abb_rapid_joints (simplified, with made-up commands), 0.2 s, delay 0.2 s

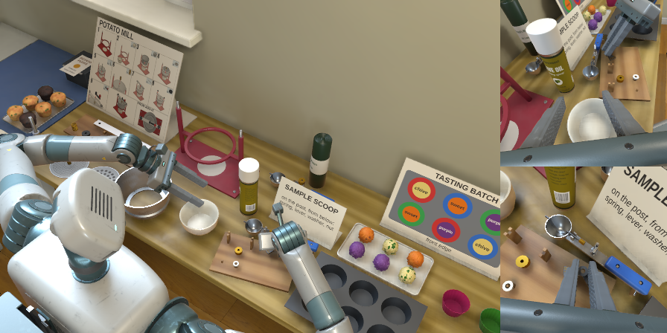R joints 40 32 -48 123 -135 88 22, 580 -80 50, 40 36 -84, 67 -74 0, 17. L joints 48 65 -56 132 -108 47 3, 536 175 141, 40 -65 -64, -85 -53 0, 68. Torso joints 762. Base. Camera -191 -546 1317, 56 41 -72, 60 -80 1
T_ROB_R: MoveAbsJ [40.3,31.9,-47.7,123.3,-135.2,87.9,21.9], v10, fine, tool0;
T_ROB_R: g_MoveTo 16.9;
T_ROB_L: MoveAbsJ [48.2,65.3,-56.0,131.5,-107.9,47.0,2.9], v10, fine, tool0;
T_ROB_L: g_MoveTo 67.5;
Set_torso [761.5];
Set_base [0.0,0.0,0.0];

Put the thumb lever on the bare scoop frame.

T_ROB_R: MoveAbsJ [44.2,25.9,-47.5,125.1,-142.4,100.6,38.7], v150, fine, tool0;
T_ROB_R: g_MoveTo 11.1;
Set_base [0.0,0.1,0.0];
